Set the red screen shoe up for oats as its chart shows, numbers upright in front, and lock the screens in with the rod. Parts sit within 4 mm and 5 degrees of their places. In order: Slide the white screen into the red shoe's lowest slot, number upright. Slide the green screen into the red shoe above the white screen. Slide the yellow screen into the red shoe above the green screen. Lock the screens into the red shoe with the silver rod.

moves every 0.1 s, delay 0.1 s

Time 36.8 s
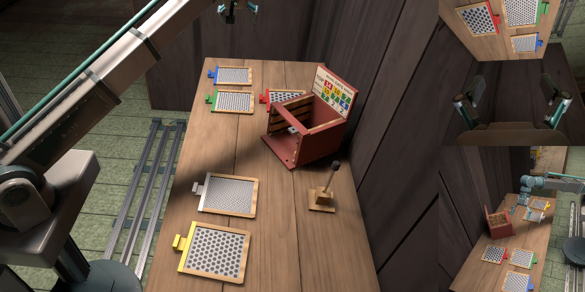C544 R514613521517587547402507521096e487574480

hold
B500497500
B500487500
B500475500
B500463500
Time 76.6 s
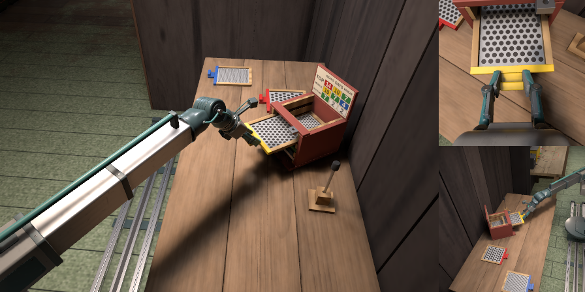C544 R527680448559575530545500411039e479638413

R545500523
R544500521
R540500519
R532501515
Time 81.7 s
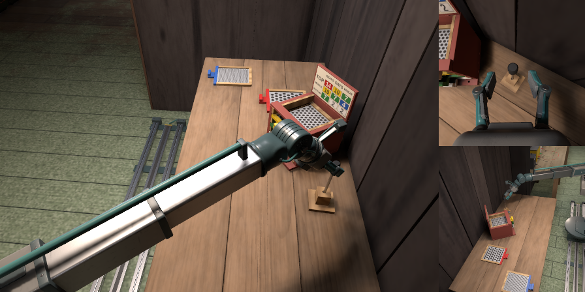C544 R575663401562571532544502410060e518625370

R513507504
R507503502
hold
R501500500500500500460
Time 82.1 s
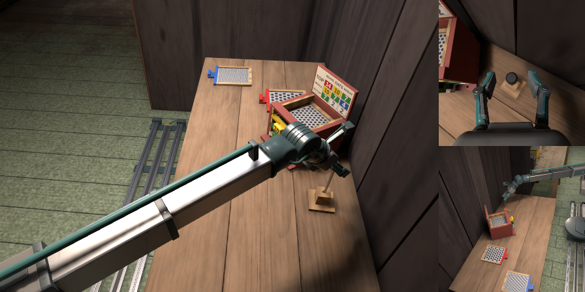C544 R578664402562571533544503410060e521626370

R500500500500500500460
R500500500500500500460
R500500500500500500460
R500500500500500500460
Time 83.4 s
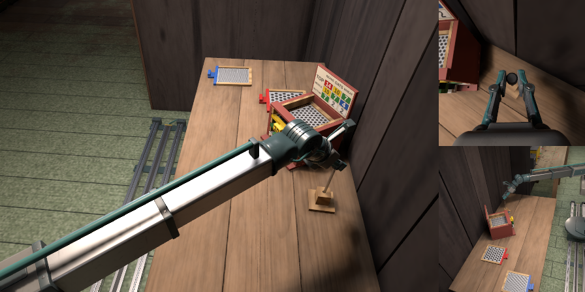C544 R578662402562571533544503410020e521625370

R499440501
R496434506500500499500
R488436517500500498500
R480444530501500498500
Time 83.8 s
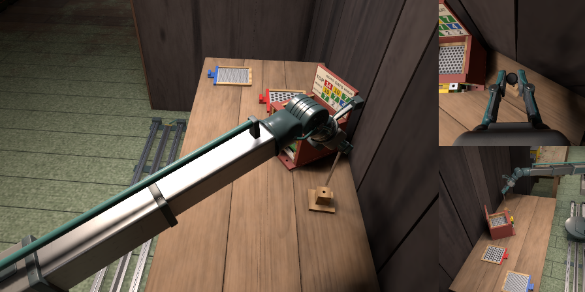C544 R577640403562571533544503410020e521605372

R471456543501500497500
R465468551501500497500
R463477554501500496500
R464482551501500496500
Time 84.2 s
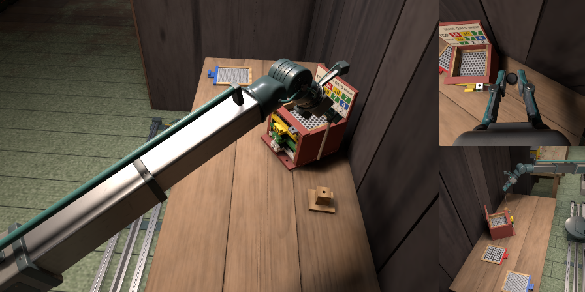C544 R567628419565569534544502410020e510595385

R470486542
R478490533
R486491526499500500500
R492492524498501501500
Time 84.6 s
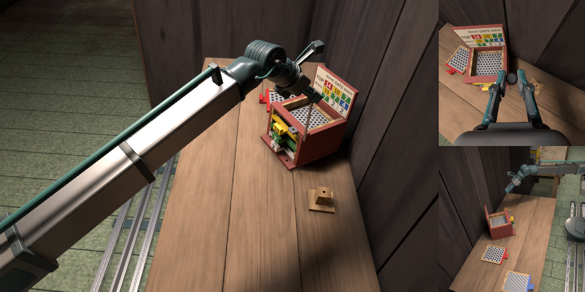C544 R558624431566567534544502410020e502592396

R495491526498501502500
R496491529498500503500
R497493531498500503500
R497497531498499503500
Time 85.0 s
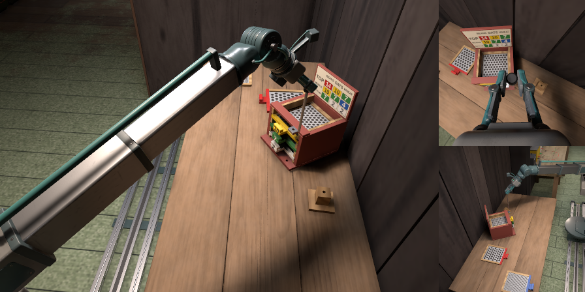C544 R557621440565570532544501410020e503588405

R497505524498500502500
R498511514
R499511506
hold
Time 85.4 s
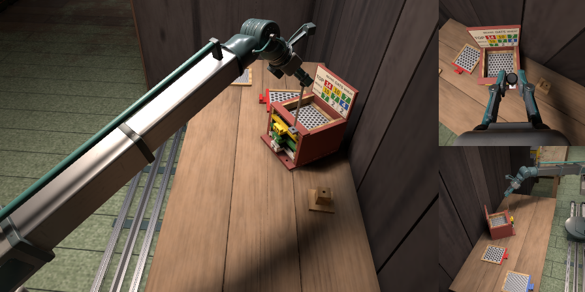C544 R556624446563571530543500410020e503590412

hold
hold
hold
R500504500
R499508500500499500500
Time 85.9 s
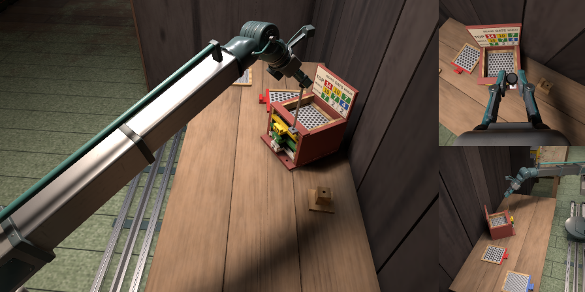C544 R556624446563571530543500410020e503590412

R499511500
R500512500
R500508500
hold
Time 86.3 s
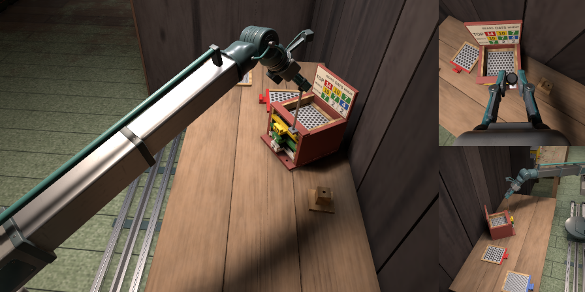C544 R556628446563571531544500410020e503594412

hold
hold
R500507500
R500515500
R500529500
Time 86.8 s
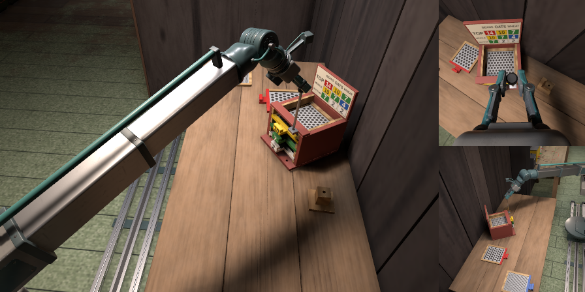C544 R556629446563571531544500410020e503595412

R500542500
R499553500
R500559500
R499560500
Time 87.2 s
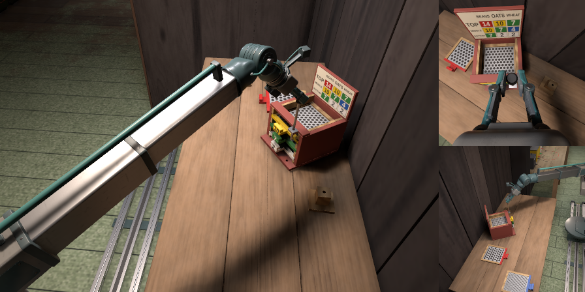C544 R556643446563571531544500410020e502609412

R499557499
R499547499
R500536500
R500524500
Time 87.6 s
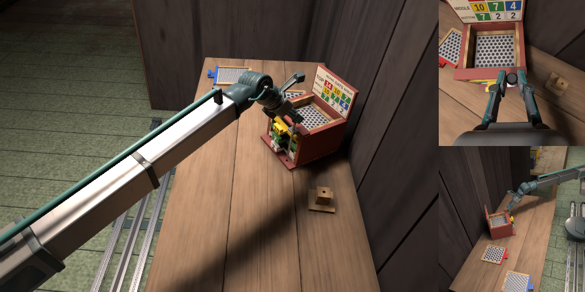C544 R556661446563571531544500410020e502624411

R500517500
R500510500
hold
hold
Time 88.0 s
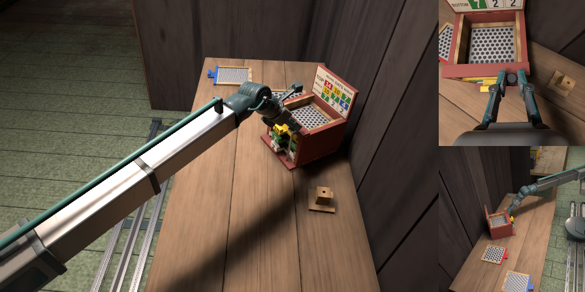C544 R556666446563571531544500410020e502628411

R500502500500501501519
hold
hold
R500501500500500500500
hold
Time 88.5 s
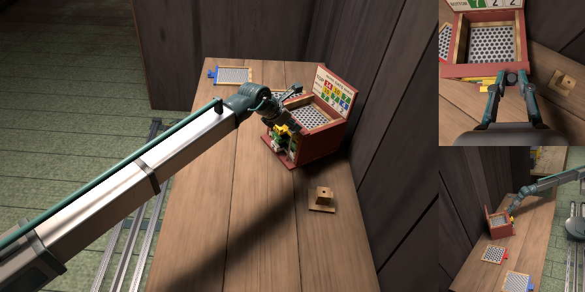C544 R556667446563571530544500410034e502628412

hold
R499499500500500500506
R496497498
R492492496500500500515
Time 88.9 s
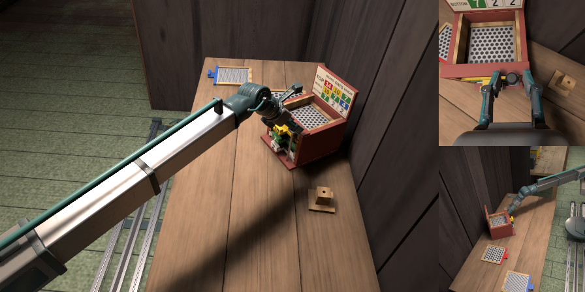C544 R556666446563571531544500410046e502628411

R484486492
R475481488500500500527
R465479483
R457479479500500500526
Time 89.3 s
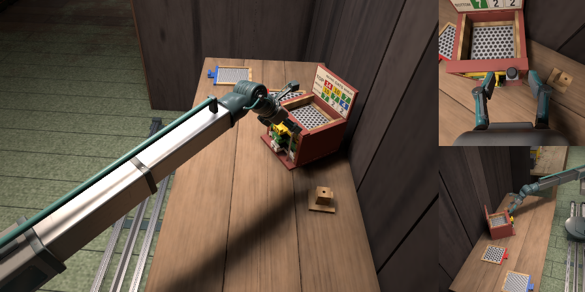C544 R550662443563571531544500410070e495623408

R457481478
R461483480500500500507
R470488485
R478492490
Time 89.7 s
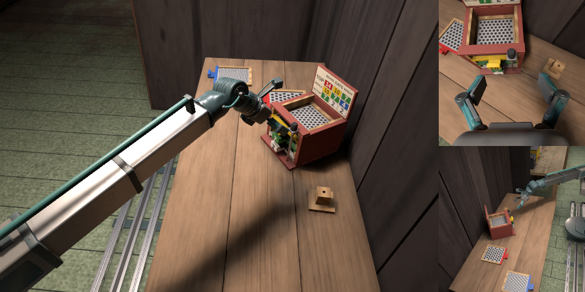C544 R537656437563571531544500410096e482618401

R487495494
hold
hold
hold
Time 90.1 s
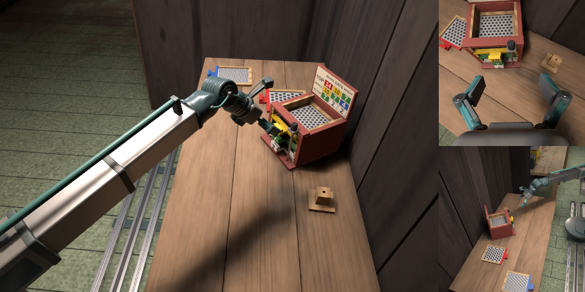C544 R532654435563571531544500410096e479617399

hold
hold
hold
hold
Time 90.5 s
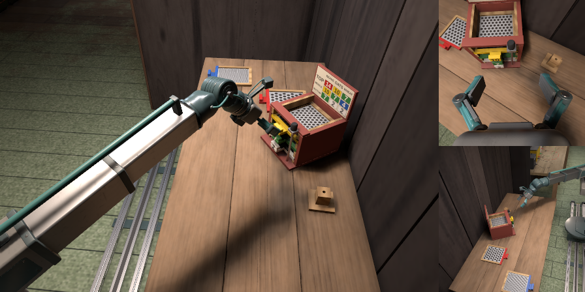C544 R532654435563571531544500410096e479617399

hold
hold
hold
hold
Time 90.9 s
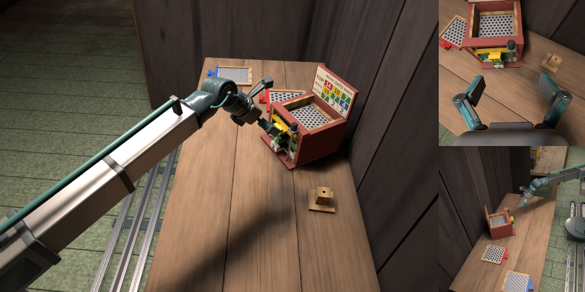C544 R532654435563571531544500410096e479617399

done
